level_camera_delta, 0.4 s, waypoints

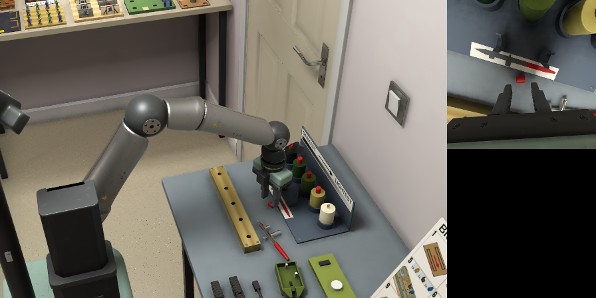R 142 1201 1246, 0 100 -1, 64 0 -77, 33. Base. Camera 1241, 1 63 77, 100 -1 0

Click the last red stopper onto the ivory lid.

R500526501500500500500 B500500500
